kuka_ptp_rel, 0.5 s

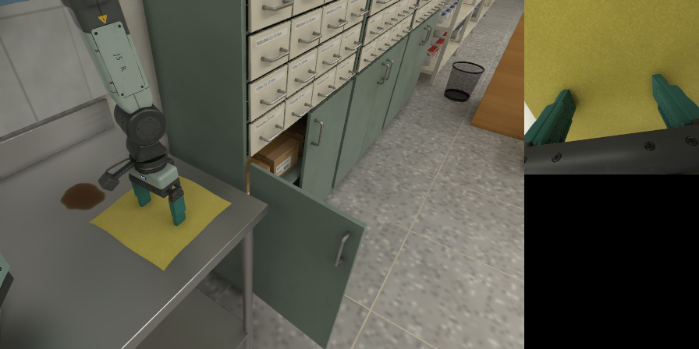R joints 48 56 -2 116 14 8 -21, 262 -341 873, 0 0 -100, 67 75 0, 94. Camera -292 -459 1407, 76 -14 -63, -17 -99 2

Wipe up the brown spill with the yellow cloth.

PTP_REL {A1 -11.24, A2 -0.65, A3 0.39, A4 3.64, A5 4.71, A6 -2.98, A7 6.66}
